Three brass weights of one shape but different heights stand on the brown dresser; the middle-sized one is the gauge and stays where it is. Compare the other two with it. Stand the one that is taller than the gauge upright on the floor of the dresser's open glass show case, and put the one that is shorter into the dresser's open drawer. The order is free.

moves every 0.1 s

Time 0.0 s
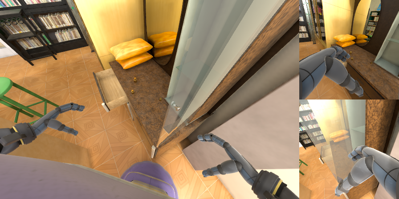C554 R545592262427567512520505598083t517489604i526592607m507592607e583537166 L430591293573567516517505402083t517511604i526408607m507408607e375520211 E515554

R500499499 L500499499t500499500i500501500m500501500
L505499505t500489501i500512500m500512500
L512500515500500501500
L521500525499500502500i500511500m500511500
L528500532499500503500t500494500i500504500m500504500
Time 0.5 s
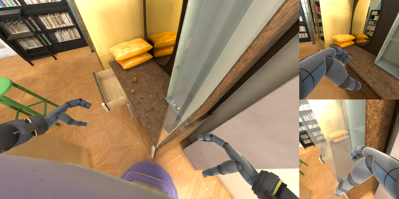C554 R545592262427567512520505598083t517489604i526592607m507592607e583537166 L435592299572568516517504402065t517501605i526420607m507420607e377523217 E515554

L532500536499501504500t500495501i500502500m500501500
L534499537499501504500t500487501i500507500m500504500
L535497537499500503500t500495500i500503500m500502500
L537496536499500503500t500491500i500507500m500503500
L537495536499500503500t500506500i500499500m500499500
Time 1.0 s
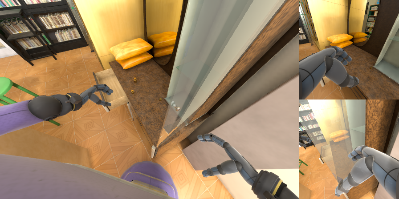C554 R545592262427567512520505598083t517489604i526592607m507592607e583537166 L453591320568572514516503401051t517490606i526424607m507424607e386530237 E515554

L538494535499500503500t500506500
L539493534499501503500e528503540
L538492533499501503500e530500540
L538491533499500503500e534499536
L540490532499500503500e538498534
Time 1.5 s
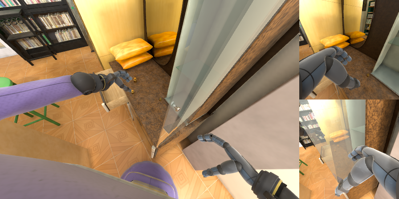C554 R545593262427567512520505598083t517489604i526592607m507592607e583537166 L476588341564576511515502401057t517496606i526423607m507423607e402532258 E515554

L540490532499500503500e540496533
L540489531499500502500
L540489530499500502500
L539488529500500502500
R500499499 L536488526500500502500
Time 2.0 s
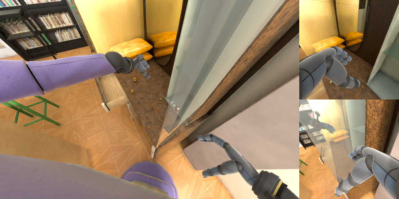C554 R545592262427567512520505598083t517489604i526592607m507592607e583537166 L498583358561579510515501401057t517496606i526423607m507423607e426527275 E515554

L531490522499500502500
L526491518499500502500
L522492515
L515494510500500501500
hold
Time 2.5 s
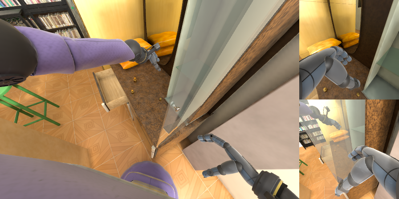C554 R545592262427567512520505598083t517489604i526592607m507592607e583537165 L510579367559581508514500401057t517496606i526423607m507423607e447517283 E515554

hold
L498498498
hold
hold
hold
R499501499
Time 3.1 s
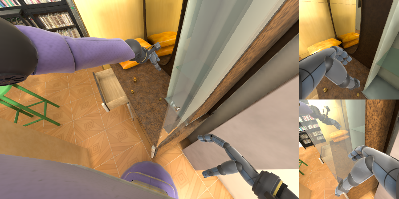C554 R545592262427567512520505598083t517489604i526592607m507592607e583537165 L510579367559581508514500401057t517496606i526423607m507423607e447517283 E515554

R499503499e503504502 Le496504502
R499505500e505506502 Le492508502
R500507500e504508502 L499498499e492510502
R500508499e503509501 Le491511502
R499511498e503511501 Le491513502
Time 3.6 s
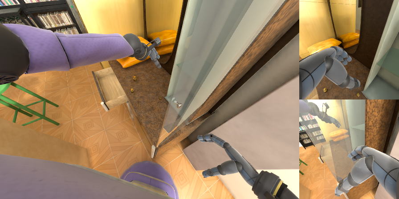C554 R545592262427567512520505598083t517489604i526592607m507592607e585536166 L510575367558581508514500401057t517496606i526423607m507423607e443517283 E515554

R499513499e503513502 Le490514502
R500514499e503514502 Le490515503
R500515499e504516502 Le490516503
R499516499e503517502 L500497499e490516504
R499518499e503518502 Le491517504
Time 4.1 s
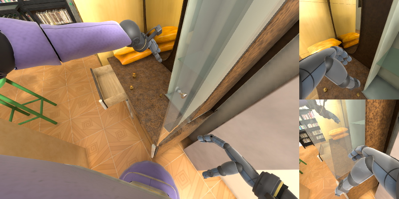C554 R545592261427567512520505598083t517489604i526592607m507592607e586535166 L510565366559581508515500401057t517496606i526423607m507423607e437516284 E515554

R500519499e503519502 Le491517504
R500520499e503519502 Le492517505
R499520500e503519503 Le493517505
R499521500e503519503 Le493517505
R500521499e503520503 Le494516506
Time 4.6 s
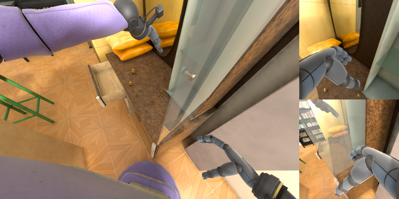C554 R545593261427567512520505598083t517489604i526592607m507592607e588534167 L510554366559581508514500401057t517496606i526423607m507423607e432514286 E515554

R500521499e503520503 Le494516506
R500521499e504520503 Le495516506
R499521499e504520503 Le495517506
R499520499e503520502 Le496517506
R500519499e503520502 L499498500e496516506
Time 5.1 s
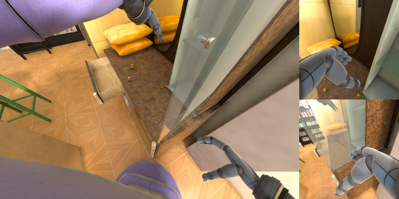C554 R545592260427567512520505598083t517489604i526592607m507592607e590532167 L510541365559581508514500401057t517496606i526423607m507423607e429511289 E515554

R500519499e503519502 Le496515507
R499519499e503519502 Le497515507
R499517499e502519501 L500499499e498515507
R500515499e502518501 Le498515507
R500513499e503515501 Le498512506
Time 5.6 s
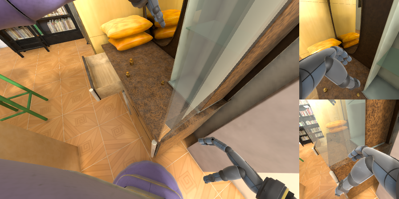C554 R544591259427567512520505598083t517489604i526592607m507592607e591532166 L509531364559581508514500401057t517496606i526423607m507423607e427509291 E515554

R500512499e503513502 Le499510505
R499510499e503510503 Le500508504
R499508500e503509503 Le500507503
R499507500e502507503
R500505499e502505503 L499500499
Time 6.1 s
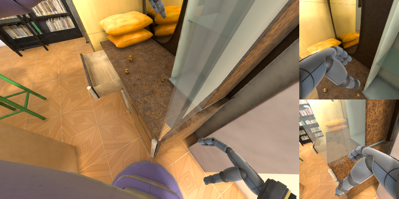C554 R544590258427567512520505598083t517489604i526592607m507592607e592531166 L509524363559581508514500401057t517496606i526423607m507423607e426507293 E515554

R500503499e503503502 L499500499
hold
hold
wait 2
E500499
E501483
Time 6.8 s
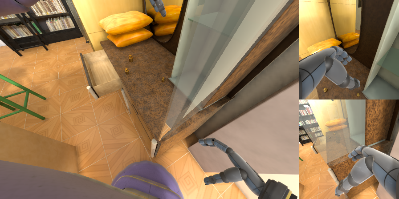C554 R544590258427567512520505598083t517489604i526592607m507592607e593530166 L509523363559581508514500401057t517496606i526423607m507423607e426507293 E515554

E504455
E507425
E508407
E508410
E506434
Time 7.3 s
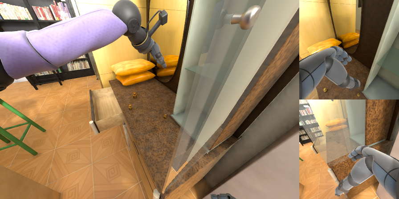C533 R545597253427567514523505597083t517489604i526592607m507592607e591537159 L513530359559581506511500401057t517496606i526423607m507423607e428513292 E517533

hold
hold
hold
hold
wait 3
R500500499 L500500499
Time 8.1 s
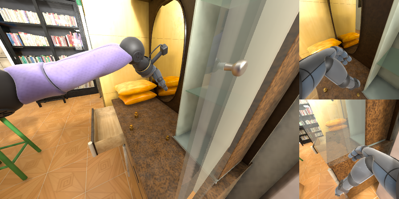C526 R545599251427567515524505597083t517489604i526592607m507592607e590539157 L515533358559581505510500400057t517496606i526423607m507423607e429516292 E518526

R500503499e503504502 L500504499e504509498
R499508500e504508503 L499509499e505518497
R499513500e503513503 L499513499e505523498
R500516500e503516503 L500515500e505526499
R500520499e504518503 L500520499e505530499
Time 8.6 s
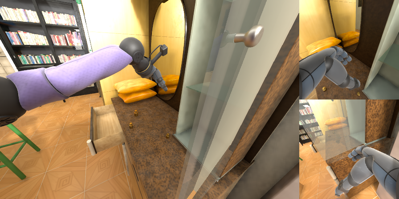C526 R545599251427567515524505597083t517489604i526592607m507592607e591538158 L515533357559581505510500400057t517496606i526423607m507423607e430520290 E518526

R500523499e505519505 L500523499e505531498
R500525499e505519507 L499525499e505531498
R499522499e504519505 L499522499e504529499
R499519499500500500500e502519503 L499519500e503527501
R499519499e502519503 L500519499e503526502
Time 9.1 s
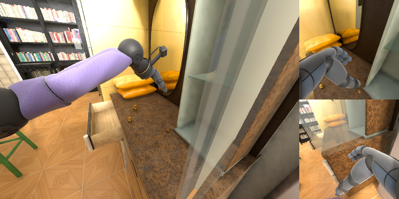C526 R544600249427567515524505597083t517489604i526592607m507592607e593536158 L514534356559581505510500400057t517496606i526423607m507423607e432524288 E518526

R500520499e503519503 L500520499e503526502
R500520499e503519504 L500521499e504527501
R500519500e502519503 L500518499e504526502
R499519500499500500500e502519503 L499519499e503526502
R499519499e502519503 L499519500e503526502
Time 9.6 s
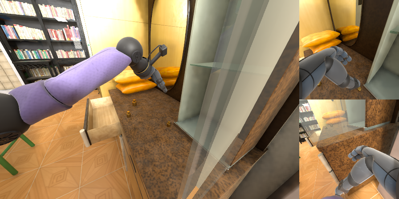C526 R544599247427567515524505597083t517489604i526592607m507592607e593536158 L514533354559581505510500400057t517496606i526423607m507423607e432528287 E518526

R500520499e503518504 L499520499e503526502
R500519499e503518503 L499519499e503526502
R499518499e502518503 L499518499e504526503
R499519500e502519503 L500519499e504526503
R500520500e503519504 L500520499e504527502
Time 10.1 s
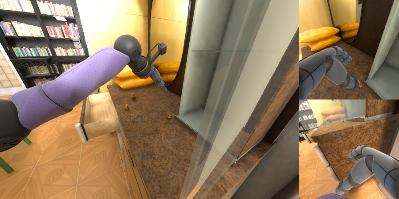C526 R543598245427567514524506597083t517489604i526592607m507592607e594532157 L513533352559581505510500400057t517496606i526423607m507423607e433529285 E518526

R500519500e502518503 L499518499e504526503
R500518499e502518503 L499517499e504525503
R499519499e503518504 L500518499500500500500e504526502
R499519499e503518504 L500519499e505526502
R500519500e503518504 L499519500e505526502
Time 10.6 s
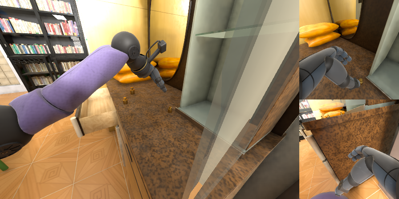C526 R542597243427567514524506597083t517489604i526592607m507592607e595529156 L512531350559581505510499400057t517496606i526423607m507423607e434531284 E518526

R500519500e503518504 L499519499e504526502
R500518500e503518504 L500517499e505526502
R500519499e503517504 L499517499e506527501
R500518499e503517504 L499517499e506527501
R499516500501500500500e502517503 L500516499e507527502
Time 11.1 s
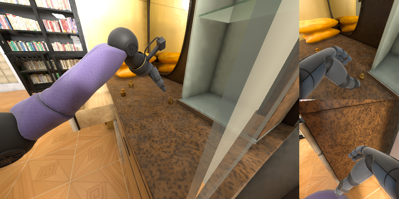C526 R542596241427567514524506597083t517489604i526592607m507592607e595527156 L511530348559581505510499400057t517496606i526423607m507423607e435535282 E518526

R499513500e500516501 L499512499e508526503
R500510500e500512500 L499507499e508520502
R500505500e501507502 L499503499e507512499
Re501502502 Le505505497
L500499498
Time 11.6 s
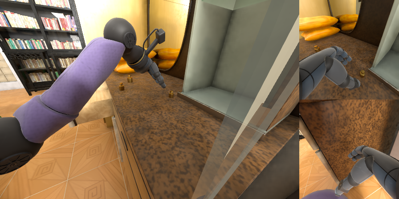C526 R541593239427567515524505597083t517489604i526592607m507592607e595524154 L511526346559581505510500400057t517496606i526423607m507423607e439536281 E518526

hold
hold
hold
L506506501501500499500t500494500i500508500m500508500e497499502
L513513501t500490500i500511500m500511500e495497505
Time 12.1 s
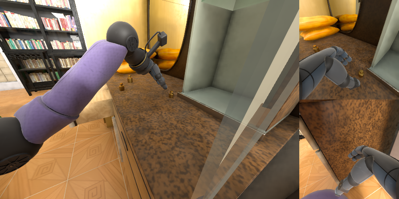C526 R541593239427567515524505597083t517489604i526592607m507592607e595524155 L513528346559580506510500400051t517494606i526427607m507427607e438535281 E518526

L516516501t500490500i500505500m500505500e496496506
L515516502t500498500i500505500m500505500e499496506
L513515502t500498500e502498502
L511513500i500503499m500502499e505500499
L509510499t500490498i500508498m500504499e503500500
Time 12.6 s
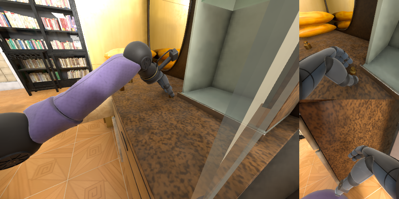C526 R541593239427567515524505597083t517489604i526592607m507592607e595524155 L521537347559580506510500400037t517487606i526434606m507434606e438534283 E518526

L506508500500499500500t500497499i500503499m500501499e501499502
Lt500501500i500499501m500499501e500499502
L500500499t500503501i500497501m500497501
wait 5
L499498499
hold
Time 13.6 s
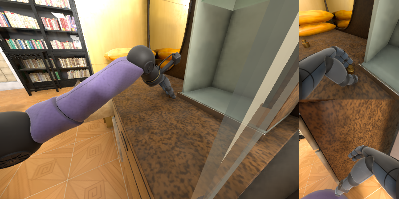C526 R541593239427567515524505597083t517489604i526592607m507592607e595524155 L522538347559580507511500401035t517485606i526434607m507434607e438534283 E518526

hold
hold
Lt500486500i500512500m500512500
hold
Lt500488500i500513500m500513500
Lt501492498i500505498m500503499
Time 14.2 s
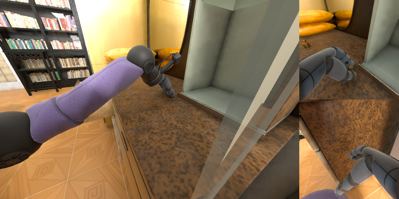C526 R541593239427567515524505597083t517489604i526592607m507592607e595524155 L522538347559580507511500401013t517474607i526446607m507446607e438534283 E518526

Lt501483493i500510495m500505497
Lt502475489i500515492m500507496
L499496500t501479491
L499490500t501478490i500517492m500509496
L500481499t500478490i500518491
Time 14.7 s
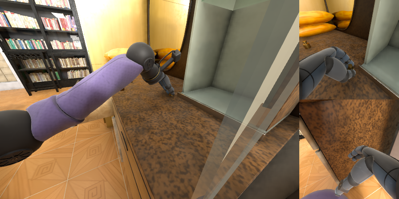C526 R541593239427567515524505597083t517489604i526592607m507592607e595524154 L521537347559580506511500401009t519470605i526445606m507445606e439533284 E518526

L500473499m500510496
L499475500t500478490
L499486500
hold
hold
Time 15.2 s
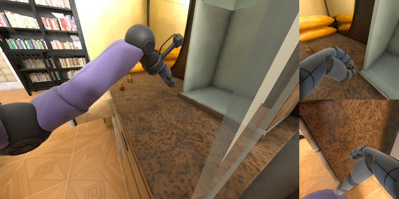C526 R541593239427567515524505597083t517489604i526592607m507592607e595524154 L522528347559580506511500401009t519470605i526446606m507446606e441531287 E518526

L488498507500497500500
L474497515500494500500e486498503
L463497522500491500500e480497504
L458496526500489500500e479497503
L455496527500488500500t499478490e480497502
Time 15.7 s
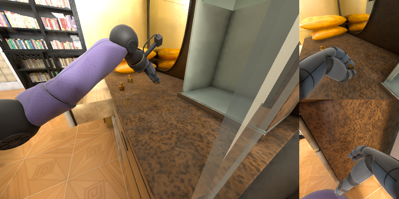C526 R541593239427567515524505597083t517489604i526592607m507592607e595524154 L505527358558580515525500403009t519470605i526446606m507446606e433530288 E518526

L453497526500488500500e480496501
L453498525500488500500e480496501
L453497524501489500500
L452498524501489500500
L451499522500489500500
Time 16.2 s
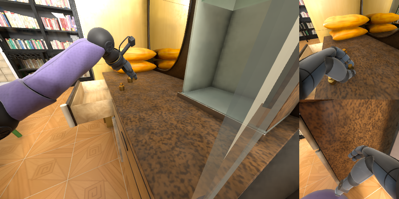C526 R541593239427567515524505597083t517489604i526592607m507592607e595524155 L478527372553580528546500411009t519470605i526446606m507446606e422528288 E518526

L451500521500489500500
L451500520500489500500e481494500
L450501518500489500500t498478490
L449502517500490501500
L450504516500490501500
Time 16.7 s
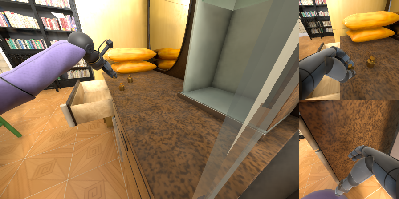C526 R541593239427567515524505597083t517489604i526592607m507592607e595524154 L451528383546580537562500422009t518470605i526446606m507446606e412525287 E518526

L450506516500490500500
L450509516501490500500
L451512517501490500500e489494500
L456519518500491500500e493494502
L461526519500492500500e499496504
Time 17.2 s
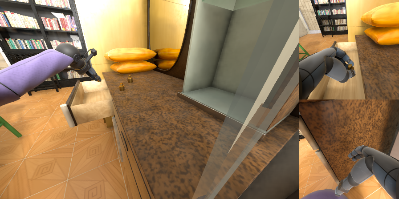C526 R542593239427567515524505597083t517489604i526592607m507592607e595524154 L425537393539580545575500434009t518470605i526446606m507446606e405523286 E518526

L470535518500494500500
L479541517501495501500t497478490
L488545516501497501500
L493546514500498500500
L496541510
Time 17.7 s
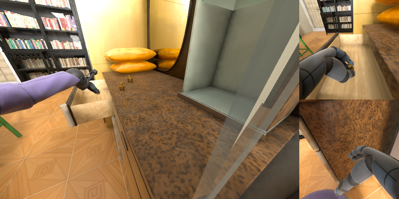C526 R542593239427567515524505597083t517489604i526592607m507592607e595524154 L415561402536580547580500439009t517470605i526446606m507446606e411522290 E518526

L498537507
L500530503
L501524500
L501518499
L500512499
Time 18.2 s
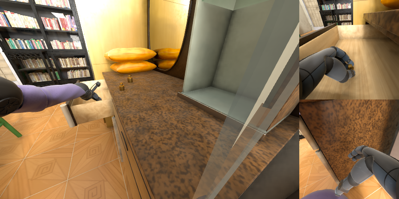C526 R541593239427567515524505597083t517489604i526592607m507592607e595524154 L415576404536580547580500439009t517470605i526446606m507446606e419520296 E518526

L500508498
L501505498
hold
hold
Lt498483493i500513494m500508497
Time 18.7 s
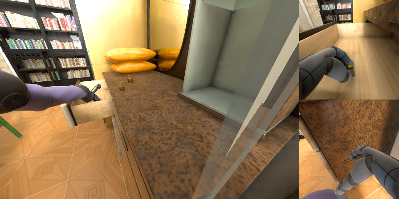C526 R541593239427567515524505597083t517489604i526592607m507592607e595524154 L415578404536580548580500439009t517470605i526446606m507446606e422518298 E518526

L500499498t499494498i500505498m500503499
Lt500501500i500499500m500499500
Lt500503500i500497500m500497500
Lt500504500i500495500m500495500
Lt499511500i500490500m500490500
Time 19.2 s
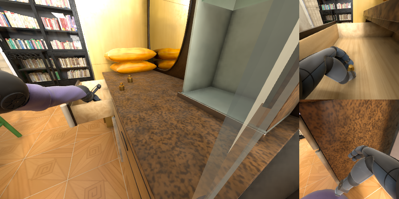C526 R542593239427567515524505597083t517489604i526592607m507592607e595524154 L415578404536580548580500439018t517475605i526442606m507442606e422518298 E518526

Lt499511500m500489500
Lt499507500i500496500m500490500
Lt500506500i500497500m500490500
Lt500513501i500489501m500480499
Lm500478498
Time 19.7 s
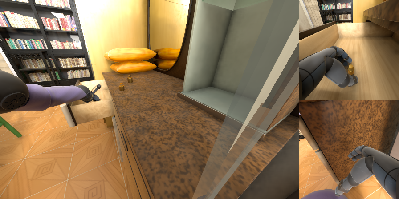C526 R541593239427567515524505597083t517489604i526592607m507592607e595524154 L415578404536580548580500440049t516490606i526426606m507426606e422518298 E518526

Lt500509500i500494500m500480498
hold
Lm500497500
L500495499m500504501
L500486498m500505501
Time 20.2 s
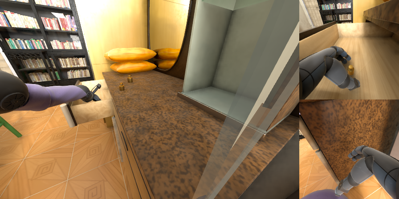C526 R541593239427567515524505597083t517489604i526592607m507592607e595524154 L415577404536580547580500440060t516496606i526420606m507420606e421518297 E518526

L500476497
L501466495
L503458494e481506487
L504452491e480503489
L506450488e482501490
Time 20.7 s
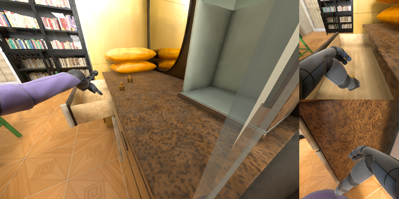C526 R542593239427567515524505597083t517489604i526592607m507592607e595524154 L416559401536580548580500440058t516496606i526423607m507423607e412523290 E518526

L507450485501501499500e485500491
L509451484e487499493
L514452483501501499500e492498497
L520455484501501499500e497498500
L528460485501501499500
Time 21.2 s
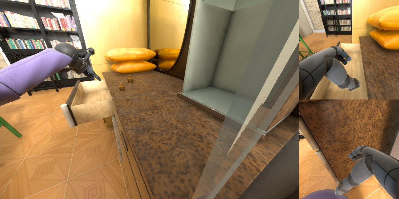C526 R542593239427567515524505597083t517489604i526592607m507592607e595524155 L424532392538579549579500438058t516496606i526423607m507423607e405523286 E518526

L536466487501502499500
L542472489502502498500
L545478491502502498500
L546484494502503498500
L543489498503503498500e522500509
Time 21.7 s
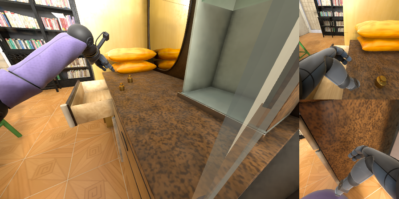C526 R541593239427567515524505597083t517489604i526592607m507592607e595524155 L448520388542576549576500435058t516496606i526423607m507423607e415524290 E518526

L537498503503503498500
L531506508502503498500
L523511510
L515512510501501499500
L507508506
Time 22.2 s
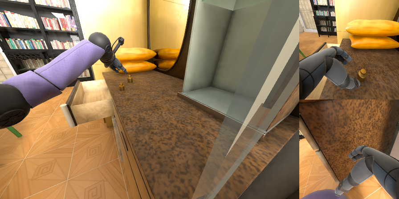C526 R541593239427567515524505597083t517489604i526592607m507592607e595524154 L461524392546574550574500433058t516496606i526423607m507423607e424524293 E518526

hold
L500499499
hold
L500500500t500495500i500505500m500505500
L503505504
L508511509i500505500m500505500
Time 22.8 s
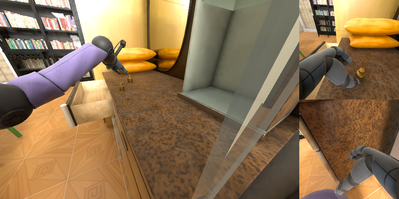C526 R541593239427567515524505597083t517489604i526592607m507592607e595524154 L463527394546573550574500433050t517493606i526427607m507427607e426524293 E518526

L510516512t500494500i500504500m500502500
L511517513t500499500i500501500m500501500
L510515511
L509513509
L507510507
